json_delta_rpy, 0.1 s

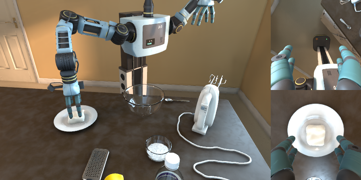R 260 -616 73, 0 0 -100, -93 38 0, 102, tips 19 -59 131, 19 59 131, -19 59 131, -19 -59 131. L 349 145 378, 0 0 -100, 0 -100 0, 112, tips 19 66 131, 19 -66 131, -19 -66 131, -19 66 131. Camera 960 -817 541, -69 54 -49, 62 79 0

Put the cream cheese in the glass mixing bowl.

{"right": {"position": {"x": -0.2, "y": -1.6, "z": -8.3}, "rotation": {"roll": 0.0, "pitch": 0.0, "yaw": -0.2}, "grip": 0.71, "thumb": {"thumb_x": 0.0, "thumb_y": 5.2, "thumb_z": 0.0}, "index": {"index_x": 0.0, "index_y": -5.5, "index_z": 0.0}, "middle": {"middle_x": 0.0, "middle_y": -5.5, "middle_z": 0.0}, "ring": {"ring_x": 0.0, "ring_y": 5.5, "ring_z": 0.0}}}
